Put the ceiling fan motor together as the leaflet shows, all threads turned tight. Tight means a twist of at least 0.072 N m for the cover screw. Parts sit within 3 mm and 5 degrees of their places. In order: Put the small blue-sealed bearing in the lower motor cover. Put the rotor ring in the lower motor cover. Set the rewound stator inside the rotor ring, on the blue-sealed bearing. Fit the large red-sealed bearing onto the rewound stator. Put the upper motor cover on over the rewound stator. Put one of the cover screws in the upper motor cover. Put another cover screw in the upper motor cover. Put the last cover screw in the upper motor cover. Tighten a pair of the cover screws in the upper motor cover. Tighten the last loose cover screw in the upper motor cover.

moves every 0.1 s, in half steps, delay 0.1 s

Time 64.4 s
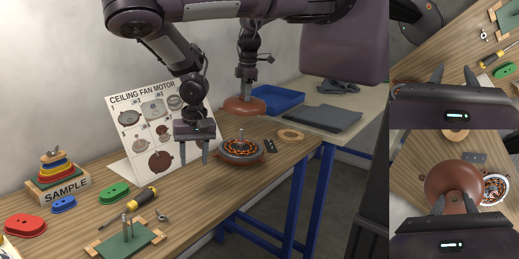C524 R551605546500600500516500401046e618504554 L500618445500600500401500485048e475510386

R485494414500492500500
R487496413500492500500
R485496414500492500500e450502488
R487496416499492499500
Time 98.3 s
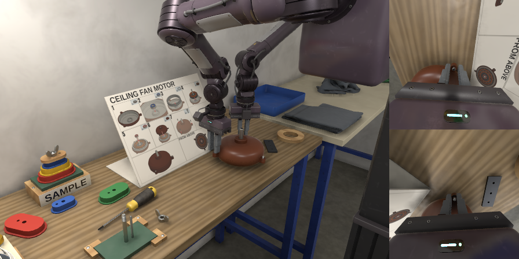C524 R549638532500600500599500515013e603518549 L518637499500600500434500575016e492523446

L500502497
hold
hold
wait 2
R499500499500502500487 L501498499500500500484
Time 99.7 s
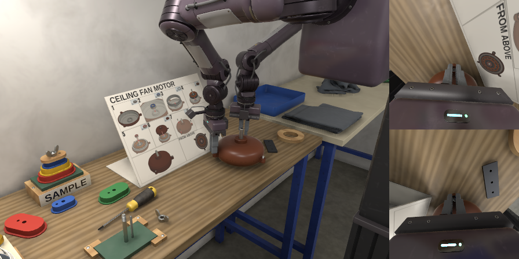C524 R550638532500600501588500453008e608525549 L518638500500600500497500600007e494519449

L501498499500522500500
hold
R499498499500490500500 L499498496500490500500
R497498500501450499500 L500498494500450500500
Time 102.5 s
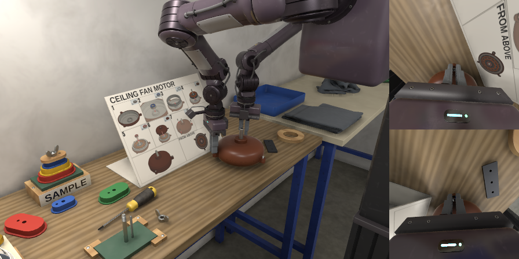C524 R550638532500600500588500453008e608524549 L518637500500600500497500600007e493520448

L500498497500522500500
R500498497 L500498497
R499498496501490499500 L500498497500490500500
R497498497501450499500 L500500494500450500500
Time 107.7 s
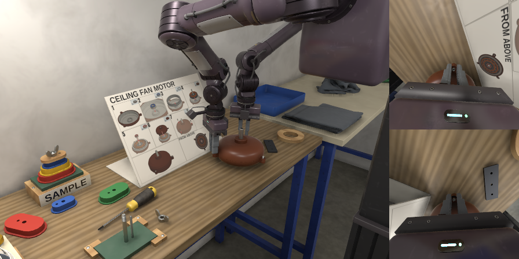C524 R549638532500600500599500490013e605521549 L518637500500600500459500591012e492525445

R500498497500486500500 L500498497500486500500
R503498497500546500500 L500498503500546500500
R506498498500592500500 L500498503500592500500
R507498496500612500500e521530500 L501498504500612500500
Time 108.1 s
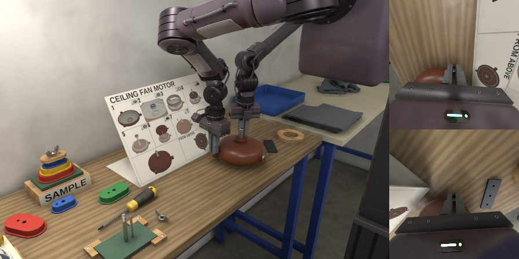C524 R549638532500600500600500494008e606522549 L518638500500600500455500589008e492525445

R507498496500608500510e518526500 L501498504501610501505e515464532
R504498496500568500505e513514499 L501498501501568501500
L501498499500522500500
hold
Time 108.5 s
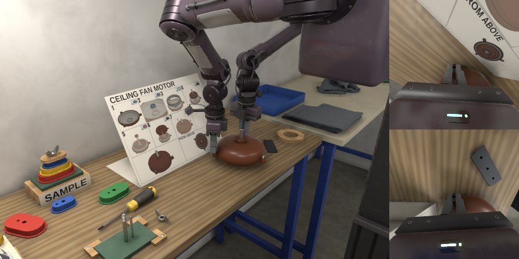C524 R550638532500600500578500438008e609525549 L518638501500600500515500599010e494520449

L500498497
hold
hold
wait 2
R497498500501452501500 L500498494500452500500
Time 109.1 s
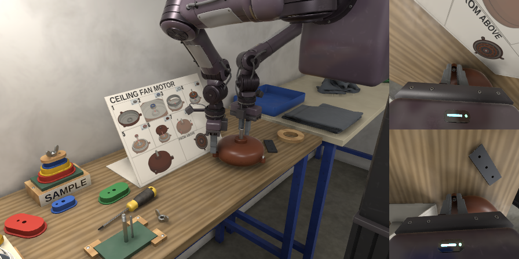C524 R550638532500600500578500437013e609525549 L518638501500600500515500599013e494520449

R494498500501402501500 L501498492500404500500
R495498497500386500500 L502500490500386500500
R495498497500392500487e466470495 L501500492500392500487e496532480
R497498500501432499500 L500500494500432500500
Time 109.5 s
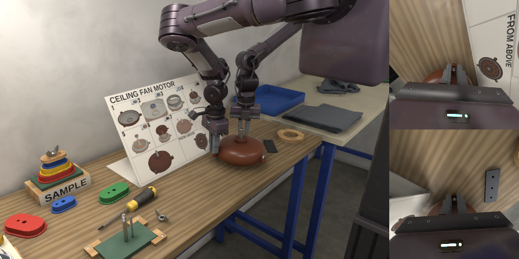C524 R549638532500600500600500509013e604520549 L518638500500600500442500582013e492527444

R501498499501486499500 L503498497500484500500
R506500498500546500500 L500498500500546500500
R507500499499592501500 L500498503501594501500
R506498498499612501500 L501498504501614501500e512462532
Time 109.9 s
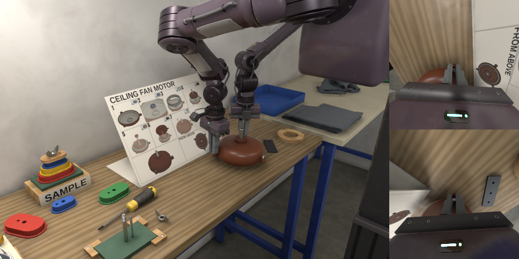C524 R549638532500600500600500495008e604520549 L518638500500600500455500589008e492527444

R507500496500610500505 L501498504500608500505
R504498496500568500500 L501498501500568500500
R501498499500522500500
hold
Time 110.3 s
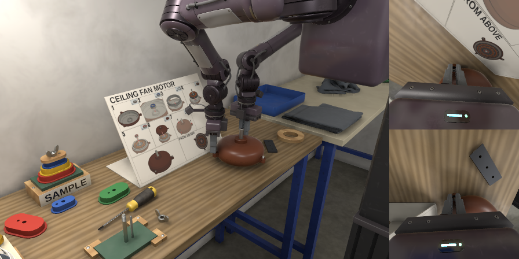C524 R550638532500600500578500437012e609526549 L518638501500600500516500599008e494520449

R501500499500492500500 L502498496500490500500
R500500497500450500500e480484499 L502498496500450500500
R496498498501408501500 L502498493500408500500
R493496498501388501500 L502500490501388499500
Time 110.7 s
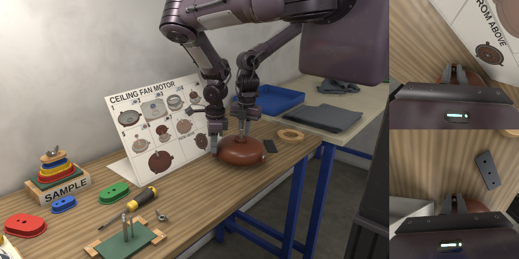C524 R549638532499600500595500468012e607523549 L518637501500600500480500598013e493523447

R495498497501392499488 L502500490501392499487
R496498498501432499500 L499498493500432500500e499518490
R500498497500486500500 L500498497500484500500
R504498499499546501500e506508500 L501498501500546500500
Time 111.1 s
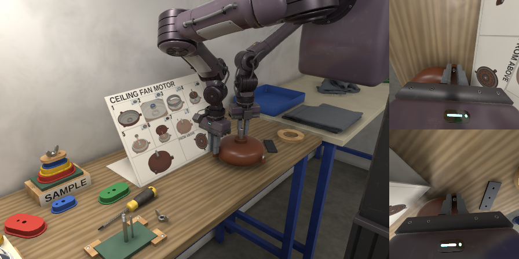C524 R549638532500600500599499517008e603520549 L518638499500600500435500576013e491528443

R506500498500592503500 L501500504500594500500
R507500496500614500500 L501498504500614500500
R506500495500610500505 L501498504501608501505e514466531
R504500496500568500500 L501498501501568501500
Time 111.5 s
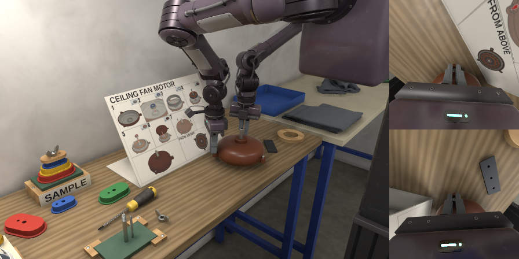C524 R550638532500600500583500445007e609525549 L518638501500600500505500600007e493521448

hold
hold
R500498497500490500500 L500500497500490500500
R499498499500450500500e484482500 L500498494500450500500
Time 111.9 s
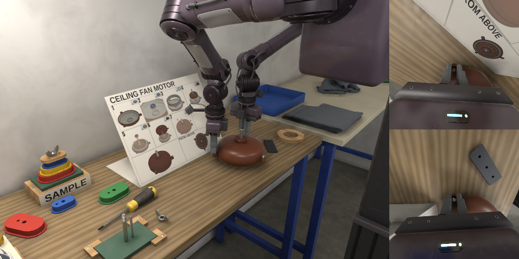C524 R550638532500600500579500439012e609526549 L518638501500600500513500599012e493520449

R494498500500408500500 L501498492500408500500
R493496498500388500500 L502500490500388500500
R495498497500392500488 L501500492500392500487e496534477
R497498497501434501500 L500500494500432500500
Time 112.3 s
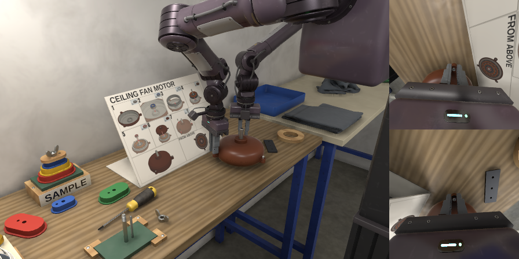C524 R549638532500600499600500510012e604520549 L518638500500600500442500582012e492527443

R500498500501486501500 L501500499500486500500
R504500499500546500500 L500498500500546500500
R504500499500592500500e516524500 L500498503500592500500
R506500498500614500500 L501498504500614500500e511462530
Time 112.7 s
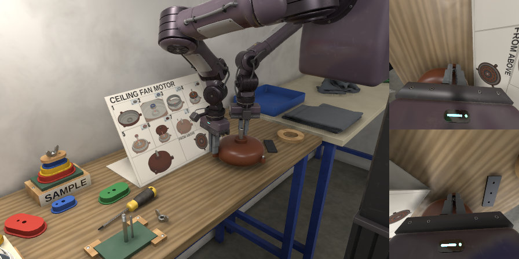C524 R549638532500600500599500484007e606522549 L518638500500600500464500593007e492525445

R507500496500610500505 L501498504500610500505
R506500498500568500500 L501498501500568500500
R503500497500524500500
R501500499
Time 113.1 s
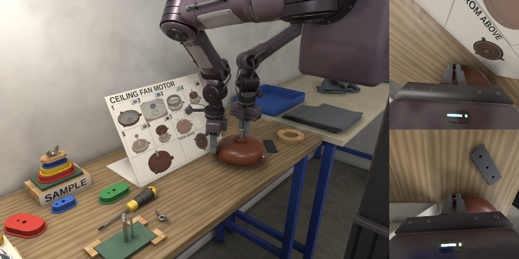C524 R550638532500600500577500437012e609526549 L518638501500600499516500599011e493520449

R499498499500490500500 L502500496501490501500
R499498499500450500500 L500500494501450501500
R496498498500408500500e473472500 L501498492501408499500e493528480
R493496498500388500500 L501498492501388499500
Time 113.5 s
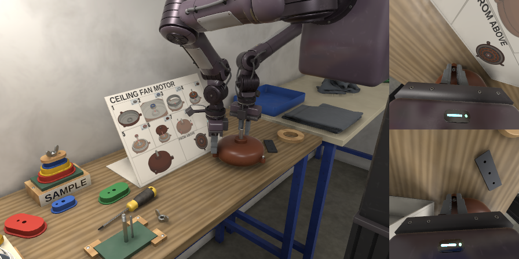C524 R550638532500600500591500458012e608525549 L518638500500600500490500600012e493522448

R493496498500392500488 L501500492500392500488
R497498497500432500500 L500500494500432500500
hold
R503500497
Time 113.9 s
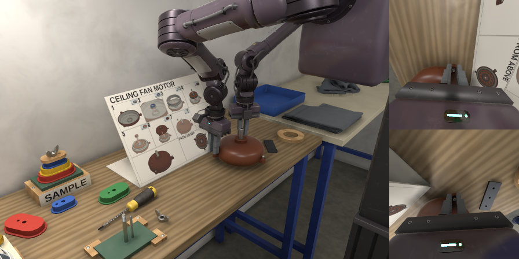C524 R549638532500600500598500520008e603519549 L518638499500600500434500575008e491528442

hold
hold
L501500499500500500500
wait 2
R503500497500548500500 L500498500500548500500e505482517
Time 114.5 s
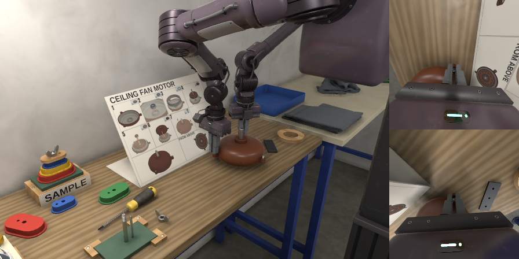C524 R549638532500600500598500519007e603519549 L518638499500600500434500575007e492528443

R506500498500598500500e520524501 L500498503500598500500
R507500496500616500500 L501498504500616500500
R506500495500608500510 L501498504500608500510
R504500496500568500505 L501498501500566500505
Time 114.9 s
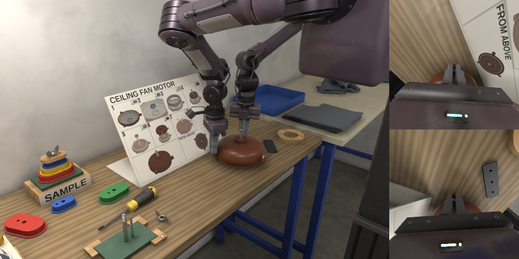C524 R550638532500600500588500453007e608525549 L518638500500600500497500600007e493521448

hold
hold
R500500497500490500500 L502498496501492499500
R497498500500450500500e484482500 L500500494500452500500
